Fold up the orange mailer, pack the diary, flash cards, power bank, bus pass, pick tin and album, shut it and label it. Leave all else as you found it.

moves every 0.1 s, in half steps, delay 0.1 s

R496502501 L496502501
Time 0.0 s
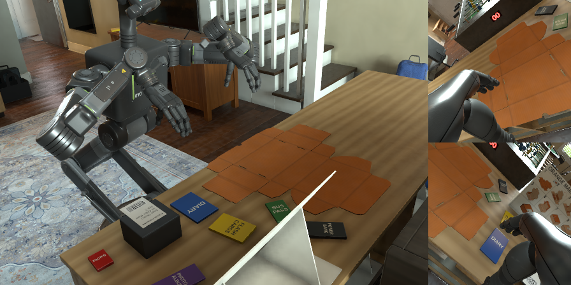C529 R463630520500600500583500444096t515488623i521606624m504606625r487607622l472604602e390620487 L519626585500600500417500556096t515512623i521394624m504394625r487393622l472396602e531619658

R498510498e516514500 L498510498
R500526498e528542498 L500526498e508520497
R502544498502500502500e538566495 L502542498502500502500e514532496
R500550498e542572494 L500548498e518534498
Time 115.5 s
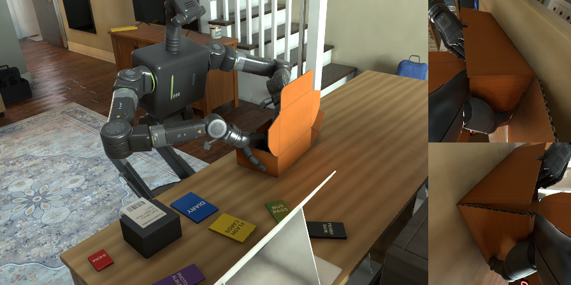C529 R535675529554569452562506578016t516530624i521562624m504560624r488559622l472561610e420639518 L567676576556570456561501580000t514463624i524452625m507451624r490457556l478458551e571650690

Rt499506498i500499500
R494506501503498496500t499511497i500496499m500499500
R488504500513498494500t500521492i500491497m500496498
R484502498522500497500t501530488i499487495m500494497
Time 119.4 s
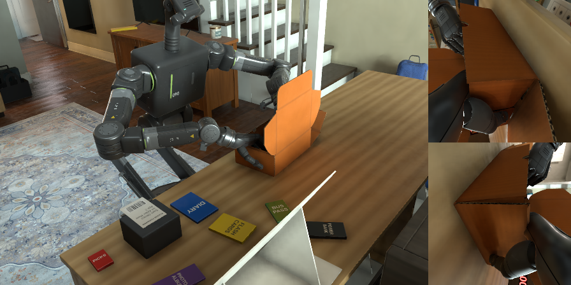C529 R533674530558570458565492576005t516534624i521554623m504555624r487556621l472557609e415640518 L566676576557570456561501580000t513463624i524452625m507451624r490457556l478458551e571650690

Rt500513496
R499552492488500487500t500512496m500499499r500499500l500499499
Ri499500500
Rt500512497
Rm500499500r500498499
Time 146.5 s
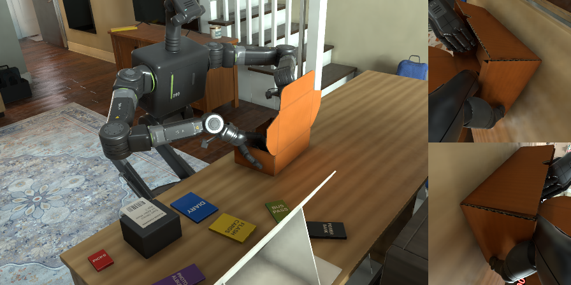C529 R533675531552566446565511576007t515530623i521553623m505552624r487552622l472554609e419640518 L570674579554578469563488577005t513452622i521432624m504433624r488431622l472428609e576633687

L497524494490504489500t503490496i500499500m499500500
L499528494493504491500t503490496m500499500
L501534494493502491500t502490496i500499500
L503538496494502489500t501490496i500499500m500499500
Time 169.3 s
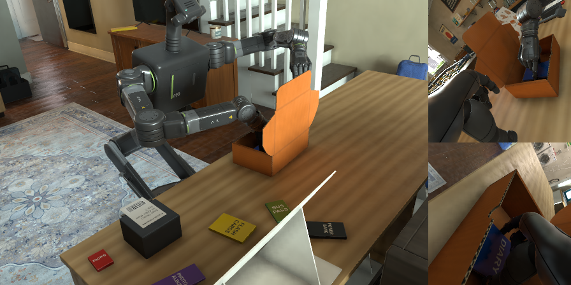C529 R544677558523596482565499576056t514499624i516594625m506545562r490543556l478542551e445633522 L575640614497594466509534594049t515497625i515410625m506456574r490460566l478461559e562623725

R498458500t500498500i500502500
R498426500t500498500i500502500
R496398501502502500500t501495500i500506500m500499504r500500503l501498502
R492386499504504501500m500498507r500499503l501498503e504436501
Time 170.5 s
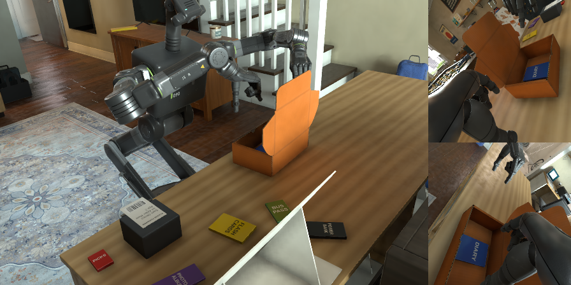C529 R521628555514599492581493558065t515492624i515601625m506543574r490541564l479539559e428610518 L575640614497594466509534594049t515497625i515410625m506456574r490460566l478461559e562622725

R377460486511514505500
R373466487511514505500
R371474487509514505500
R379480488509514505500e396506522
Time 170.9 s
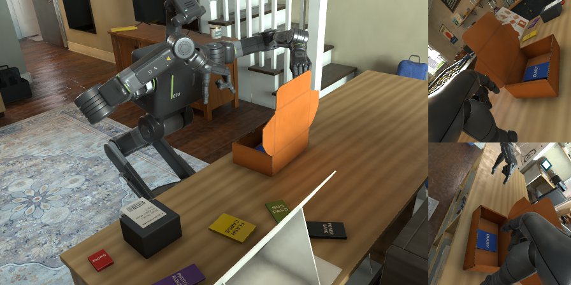C529 R497619553511599497587492549065t515492624i515601625m506543574r490541565l479539560e406609518 L575640614497594466509534594049t515497625i515410625m506456574r490460566l478461559e562623725

R420490492
R465498497
hold
R502504500500500502500
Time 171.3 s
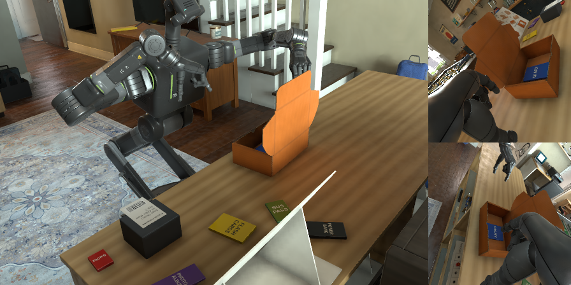C529 R480616551509600500590491543065t515492624i515601625m506543574r490541565l479539560e391611522 L575639614497594466509534594049t515497625i515410625m506456574r490460566l478461559e562623725

hold
hold
B504498504
B513493515
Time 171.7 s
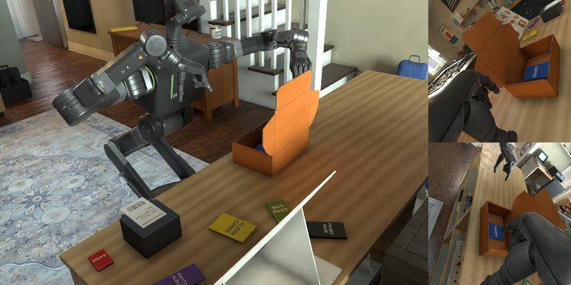C529 R480617551509600501590492543065t515492624i515601625m506543574r490541565l479539560e391611522 L575640614497594466509534594049t515497625i515410625m506456574r490460566l478461559e562623725

B526485530
B539479543
B547475551
B549475553
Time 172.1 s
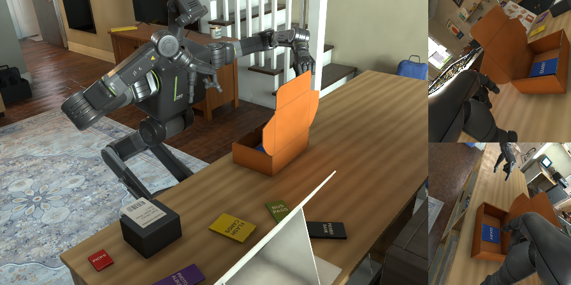C529 R495616542509600501585492552065t515492624i515601625m506543574r490541565l479539560e413611499 L583639614501594466500534594049t515497625i515410625m506456574r490460566l478461559e558623722

B547476551
B540479544
B528485531
B514492516
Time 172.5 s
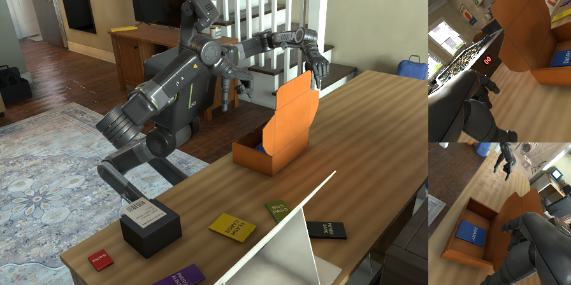C529 R518617529508600503577492564065t515492624i515601625m506543574r490541565l479539560e440611478 L595640613505594467486533593049t515497625i515410625m506456574r490460566l478461559e554623718

hold
hold
hold
hold
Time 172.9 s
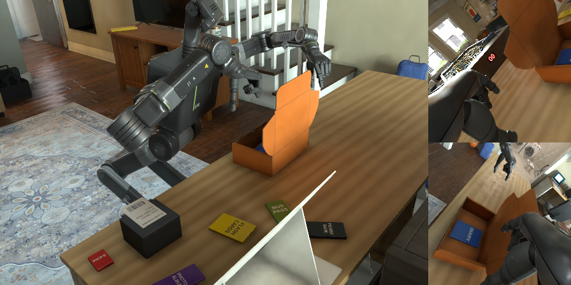C529 R519616530509600502576492565065t515492624i515601625m506543574r490541565l479539560e442611477 L595639615506594466485534593049t515497625i515410625m506456574r490460566l478461559e554623718

hold
hold
R496500501
hold
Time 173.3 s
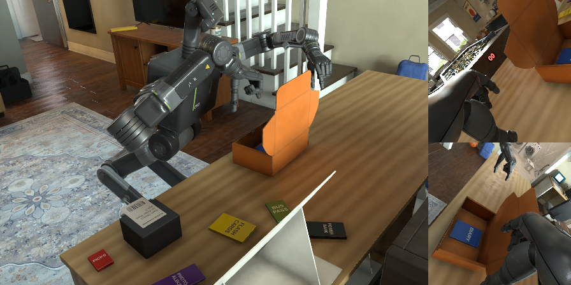C529 R521617529508600503576492565065t515492624i515601625m506543574r490541565l479539560e442611477 L596640614506594467484534593049t515497625i515410625m506456574r490460566l478461559e554623718

hold
hold
R485546496494494497500t500504500i499498500
R472592490487490494500t500505500i499497500
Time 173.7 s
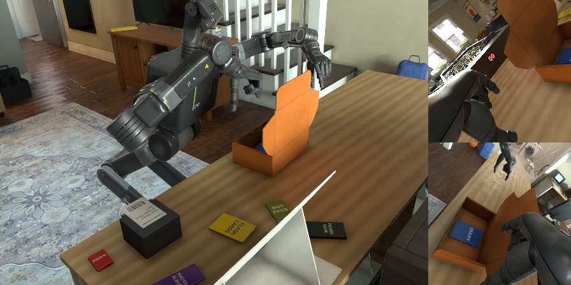C529 R520617529508600503576492565065t515492624i515601625m506543574r490541565l479539560e442611477 L596640614506594467484534593049t515497625i515410625m506456574r490460566l478461559e554623718

R463624481483484490500i500498500
R457630467480482488500
R451626450478480487500
R446612430478482489500i500504498
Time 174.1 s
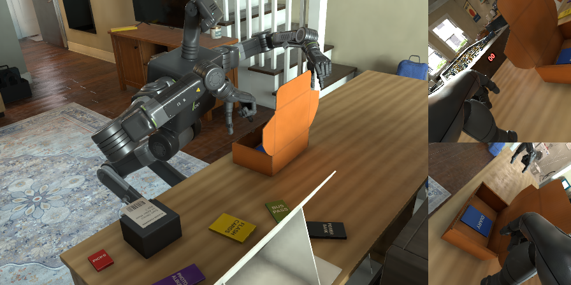C529 R515638525514599493569495573056t515497624i515593627m506543574r490541565l479539560e428619478 L596640614506594467484534593049t515497625i515410625m506456574r490460566l478461559e554623718

R451588406485486492500t500503501i500506499
R460570382494492497500t501508501i500501500m500500499r500500499l500500499
R472552366t500499500i500503498m500500501r500500501l501500500
R482538361500496500500t500497499l501500500
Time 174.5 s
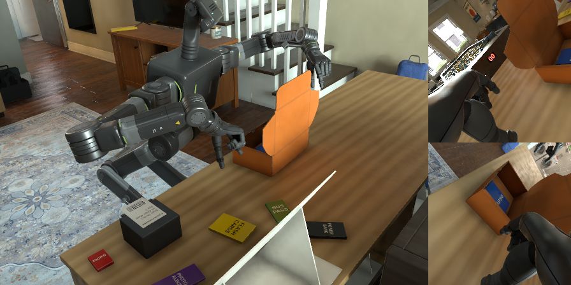C529 R506656507521597485561499579054t515500625i515595627m506543574r490541565l479539559e408622486 L596639614506594467485534593049t515497625i515410625m506456574r490460566l478461559e554623718

R489528356i500503498m500500501
R493520358498496500500
R498514363
R500508377498498500500
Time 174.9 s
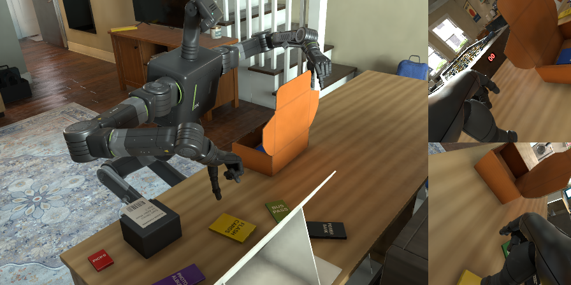C529 R503662478521597486560499580056t515497624i515593627m506543575r490541566l479539559e408623486 L596639614506594467484534593049t515497625i515410625m506456574r490460566l478461559e554623718

R500504423t500505501i500504499m500500499r500500499
R500500470t500500501i500507498r499500500
Ri500504498
Rt500498500
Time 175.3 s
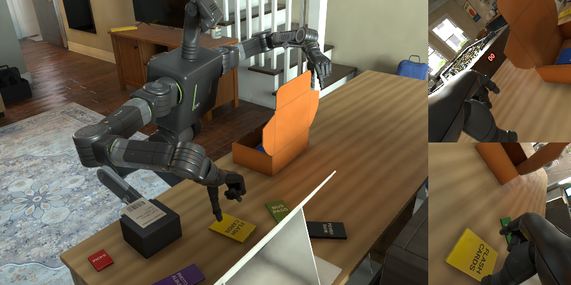C529 R503663461521597486559499581056t515498625i515595627m506543574r490541566l479539559e414624483 L596640614506594467485534593049t515497625i515410625m506456574r490460566l478461559e554623718

Rm500500501
hold
hold
R500500502i500507498
Rt500506501i500501500m500500498r500500499l500500499
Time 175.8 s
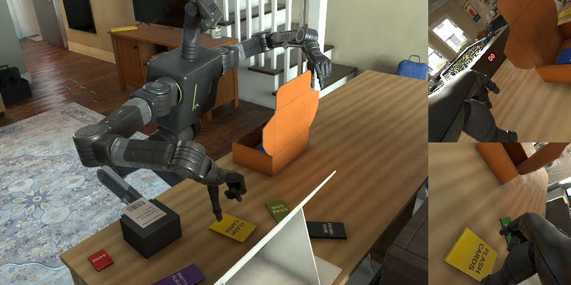C529 R503663461521597485559499581056t515497625i515593627m506543575r490540566l479539560e414624483 L596639614506594467484534593049t515497625i515410625m506456574r490460566l478461559e554623718

R500502502t500512501i500495501m500500497r500500497l500500497
R500502502t500514501i500491501m500500497
Rm500500497r500500497l501500497
Rt500506500i500495500m500500497r500500497l501501497
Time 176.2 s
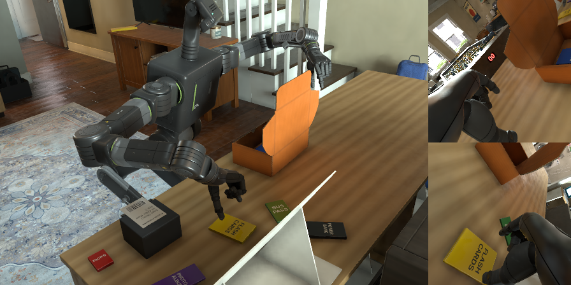C529 R503663461521597485559499581044t515508626i515589628m506543572r490540564l479539557e415624483 L596639614506594467484534593049t515497625i515410625m506456574r490460566l478461559e554623718

R498514500t500502500i500499500r500500498l500500499
R499540496500498500500t500493500i500506499m500500501r500500501l500500501
R499556492t500485499i500512498m500500504r500501503l501499503
R499556494t500484498i500512497m500500505r500501504l501499503
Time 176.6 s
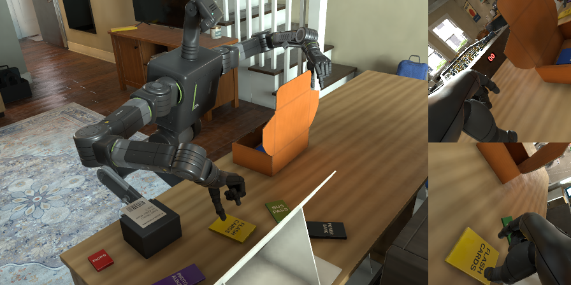C529 R503668461521597486558499581042t515509626i515588628m506543570r490540562l479539556e415625482 L596639614506594467484534593049t515497625i515410625m506456574r490460566l478461559e554623718

R498544498r500500502l500500502
R498534502t500495499r500500502l500500501
R498526502l500501501
R498526502r500500501
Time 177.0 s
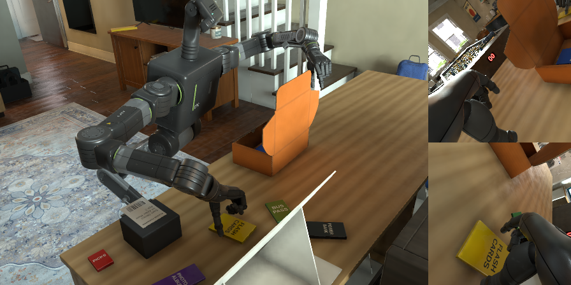C529 R503676460521597486558499581060t515496624i515598625m506543574r490541565l479539559e415625482 L596639614506594467484534593049t515497625i515410625m506456574r490460566l478461559e554623718

R498522502l500500501
hold
hold
R500504500
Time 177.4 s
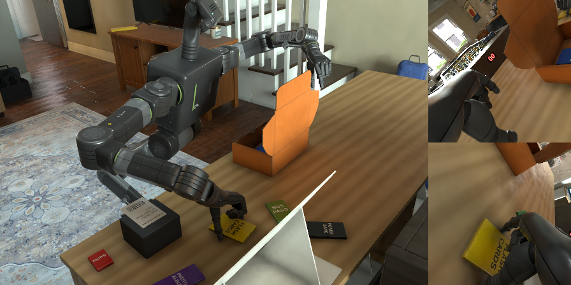C529 R503679460521597485558499581061t515495624i515598625m506543574r490541566l479539560e415626482 L596639614506594467485534593049t515497625i515410625m506456574r490460566l478461559e554623718

hold
Rt501504501i500495501
R500506500t500506500i499493500
R500510500
Rt500506500i500494499
Rt501508500i501492495
Ri501491493
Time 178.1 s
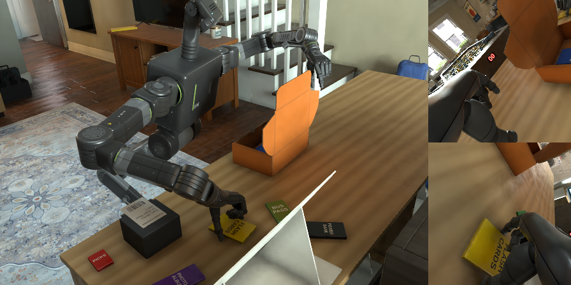C529 R503679460521597485558500581057t514496624i514594624m506543574r490541566l479539560e415626482 L596639614506594467485534593049t515497625i515410625m506456574r490460566l478461559e554623718

Rt501508499i501493493
Rt501508499i500498500
Rt502510501i501494503m500500498r500500499l500500499
Rt503514502i501488503m500500497r500500497l501500497
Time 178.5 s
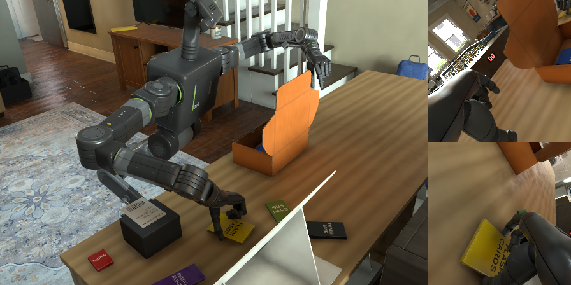C529 R503679460521597484559501581050t513500623i515587618m506543574r490541566l479539560e415626482 L596639614506594467485534593049t515497625i515410625m506456574r490460566l478461559e554623718

R501506504t503516502i501485501m500500497
R500496502t503519501i501487498m500500497r500500497l501501497
R498482502i501488496m500500497r500500497l501501497
R499460506m500500497
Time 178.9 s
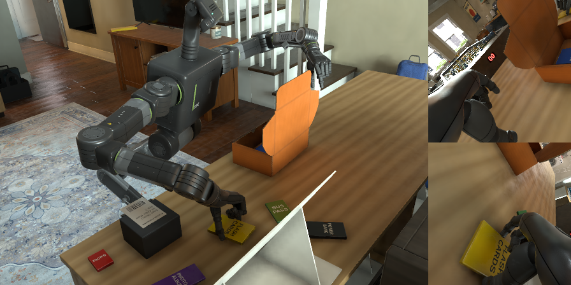C529 R503679460521597485558500581050t514499624i515585621m506543571r490540563l479539557e415626482 L596640614506594467484534593049t515497625i515410625m506456574r490460566l478461559e554623718

R496442519t501518500m500500497r500500497l500500498
R495428553500502500500
R494422590t500517500m500500497r500501497l500500498
R495428618500504500500
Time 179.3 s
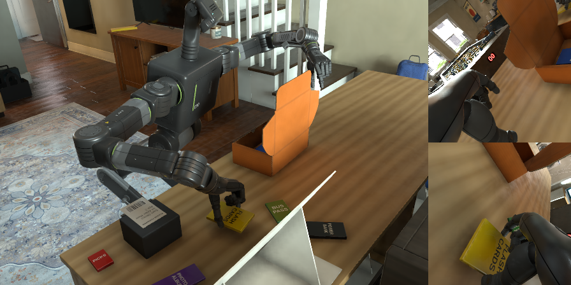C529 R503667467521597485559500581049t516501624i515586619m506543567r490540559l479540554e411623484 L596639614506594467484534593049t515497625i515410625m506456574r490460566l478461559e554623718

R499438629m500500497r500501498l500501498
R504452635502502500500
R510460638502502500500m500501498r499501498
R518470639502502500500
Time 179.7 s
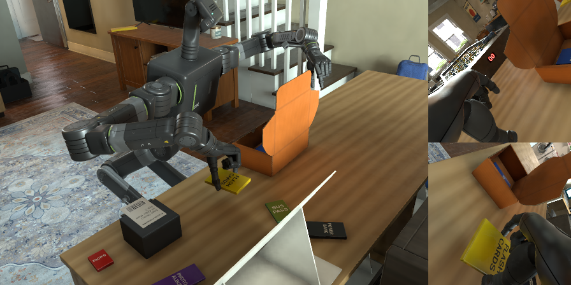C529 R503656489521597484560500580049t515501624i515587619m506543564r490541557l478540552e406622487 L596639614506594467485534593049t515497625i515410625m506456574r490460566l478461559e554623718

R530476637502502498500t499516501i501486499m500501499r500501499l500501499
R547486629502502498500
R560494617502504500500e611508457
R572500605e634504458
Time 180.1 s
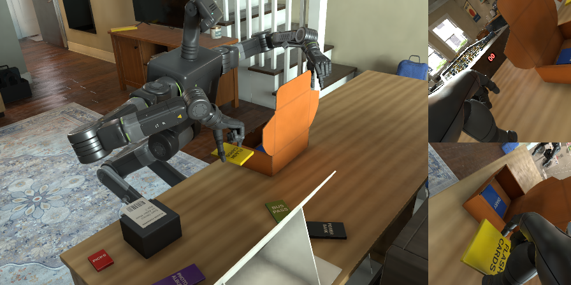C529 R509651516521596484562500579049t514501624i515586619m506545563r490542556l478541551e414623483 L596639614506594467485534593049t515497625i515410625m506456574r490460566l478461559e554623718

R578502599
R579504596500502500500
R581504594500504498500
R581504592
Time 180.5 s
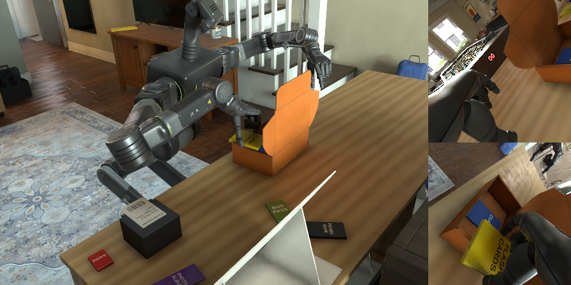C529 R524651536520597484563500578049t513501624i515586619m506545563r490542556l478542551e443624476 L596640614506594467484534593049t515497625i515410625m506456574r490460566l478461559e554623718

R580510588502504498500t502516500r499501500
R566528574e615500531
R550550558
R529572535
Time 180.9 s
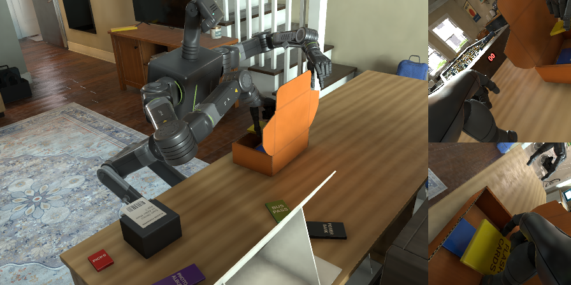C529 R541654555520597483565500576049t514501624i515587619m506545563r490543556l478542551e475625481 L596640614506594467484534593049t515497625i515410625m506456574r490460566l478461559e554623718

R512586515
R502580500
R498566498
R496548499
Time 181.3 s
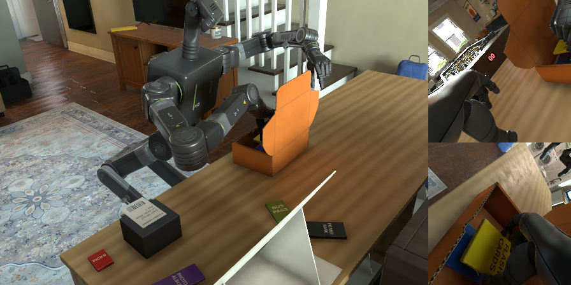C529 R544668558520597484565499576049t514501624i515587619m506545563r489543556l478542551e477632482 L596640614506594467484534593049t515497625i515410625m506456574r490460566l478461559e554623718

R496534499
R498518498
hold
hold
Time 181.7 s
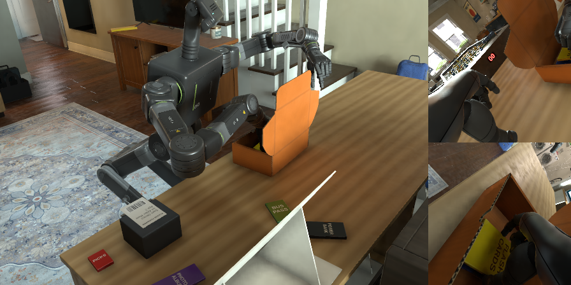C529 R544675558520597484565499576049t514501624i515587619m506545563r489543556l478542551e476636482 L596640614506594467484534593049t515497625i515410625m506456574r490460566l478461559e554623718

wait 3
R496500497
hold
hold
R498502500
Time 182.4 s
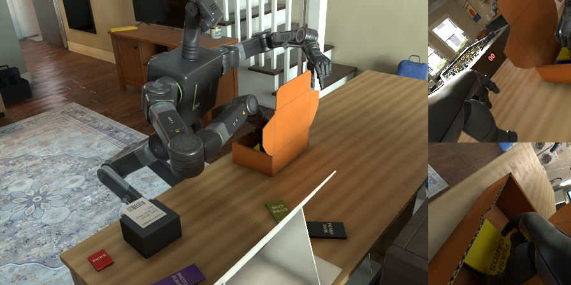C529 R544675558520597484565499576049t514501624i515587619m506545563r489543556l478542551e475636482 L596640614506594467484534593049t515497625i515410625m506456574r490460566l478461559e554623718

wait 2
Rt501508501i501493500
R498498500t500499500i500499500
R498494500t502499501i500501502
R498486498t502499500i500502503
R498458498t501499500i500502504
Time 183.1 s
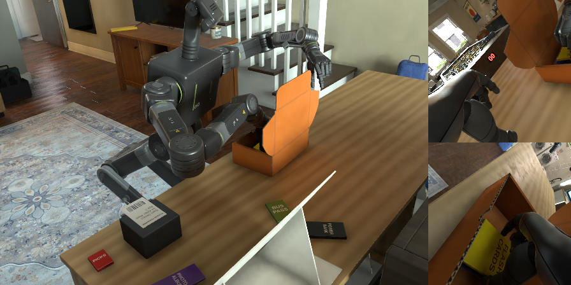C529 R544674558520597484565499576052t516499624i515588620m506545563r489543556l478542551e475636482 L596640614506594467484534593049t515497625i515410625m506456574r490460566l478461559e554623718

R498428498500502500500t498496500i500505505m500499503r500499502l500499501e510448499
R494416497502512502500t498496500i500507503m500499506r500498505l501498505e510440499
R486424488506524503500t499499500m500500507r500499504l500499504
R464448458513542506500m500500506r501497504l501498504
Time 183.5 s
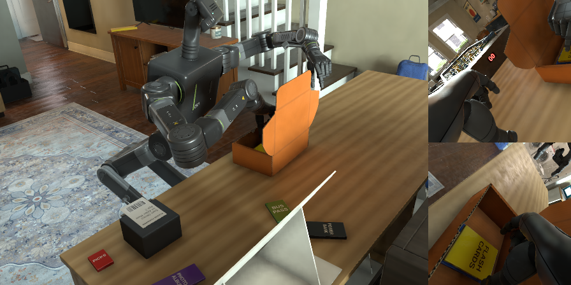C529 R543660557519597484569499573059t514496624i515595625m506544567r490542559l478540554e476628482 L596640614506594466484534593049t515497625i515410625m506456574r490460566l478461559e554622718

R440470427515558508500m500500505r501498504l501499504
R416484402517564508500m500500504l501499504
R407490393517562506500r500500502
R405494390515560506500r500500502
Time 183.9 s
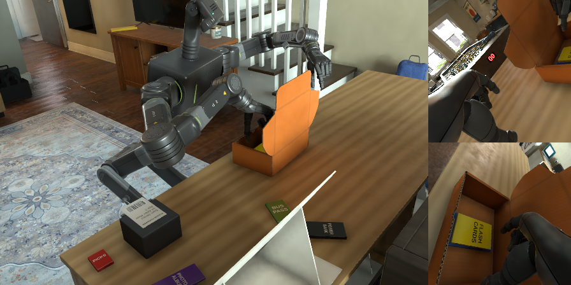C529 R528653540509599490593496537058t515497624i515596625m506544573r491540564l479539559e452624476 L596639614506594466485534593049t515497625i515410625m506456574r490460566l478461559e554623718

R407496389515562508500m500500501
R422498397515564508500r499501501
R448500426513554506500l500500501
R477502463507530505500
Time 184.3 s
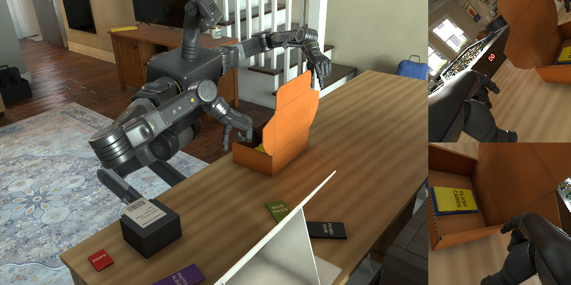C529 R513652521502600499600498496058t515497624i515596625m506544574r490540566l479539559e423623479 L596639614506594467485534593049t515497625i515410625m506456574r490460566l478461559e554623718

hold
hold
hold
hold
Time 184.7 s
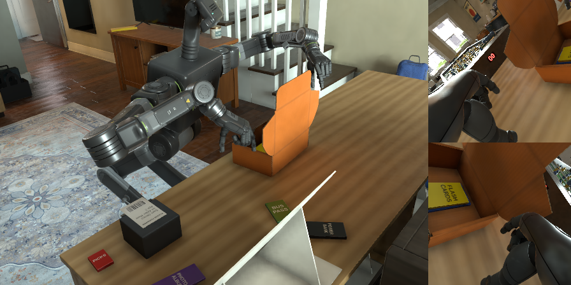C529 R512652520500600500600500492058t515497624i515596625m506544574r490540566l479539560e423623480 L596640614506594467484534593049t515497625i515410625m506456574r490460566l478461559e554623718

R498502482500518500500t501505500i500494500
R501504462500538500500
R525504432500558498500t500504500i500494498
R559502410500568498500t500504499i500497497e562496484
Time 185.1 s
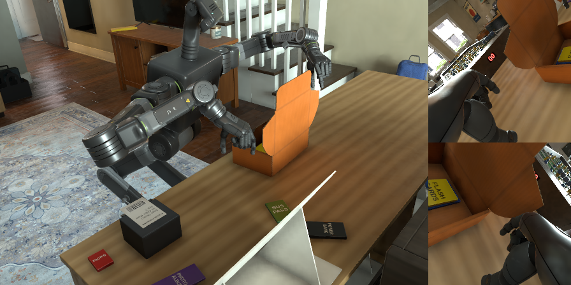C529 R514653513501600500595499470050t515501624i515590625m506544574r490540566l479539560e424623479 L596639614506594467485534593049t515497625i515410625m506456574r490460566l478461559e554623718

R585502394500570500500t500504498i500499500
R598502390498568500500t500506501i500494500m500500499r500500499l500500499
R604502389498566500500t500499500i500499499m500499500r500500501l501500500
R603502392498566500500t500500498m500499500
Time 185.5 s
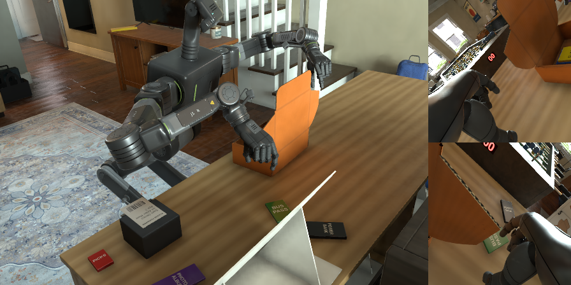C529 R530653494500600500575500434043t515506624i515586624m506544574r490540565l478539559e438623476 L596640614506594467484534593049t515497625i515410625m506456574r490460566l478461559e554623718

R597506392498570500500t500503499i500499500r501500500l501500500e618496507
R592512391498574500500t500499499i500502500m500501500e619492516
R588524391496576499500t499499499
R583538396496576499500
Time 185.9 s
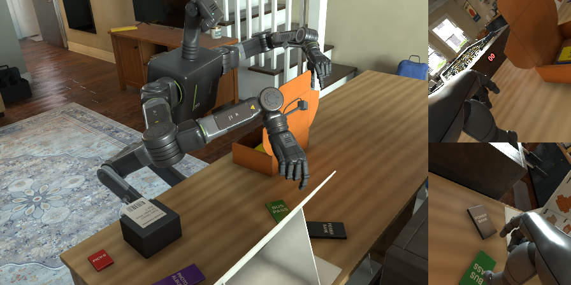C529 R549654472500600500535501406044t515506623i515587623m506543574r491540566l479539560e461623477 L596639614506594467484534593049t515497625i515410625m506456574r490460566l478461559e554623718

R572550408498570500500r499500500
R562548421498560500500t498500499
R540536450496540499500
R515518480
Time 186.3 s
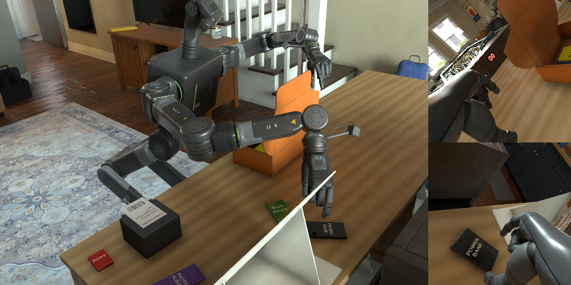C529 R563663455499600500491500400045t514506621i515588623m506544574r490540566l479539559e485625486 L596640614506594467484534593049t515497625i515410625m506456574r490460566l478461559e554622718

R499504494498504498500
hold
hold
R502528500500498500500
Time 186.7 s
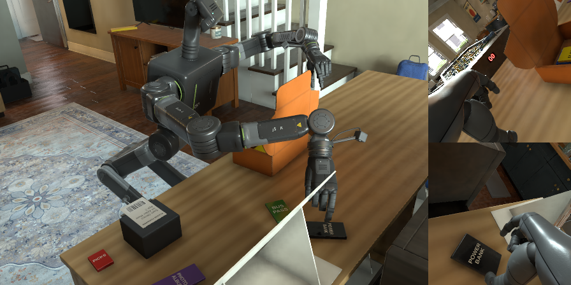C529 R564664453499600499487499401045t513506621i515588623m506544574r490540566l479539559e489626488 L596639614506594467484534593049t515497625i515410625m506456574r490460566l478461559e554622718

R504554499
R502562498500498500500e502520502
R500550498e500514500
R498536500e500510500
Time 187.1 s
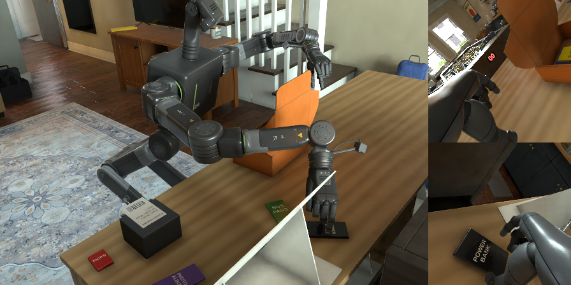C529 R565674453499600499488499401045t513506621i515588623m506544574r490540566l479539559e489630488 L596640614506594467484534593049t515497625i515410625m506456574r490460566l478461559e554623718

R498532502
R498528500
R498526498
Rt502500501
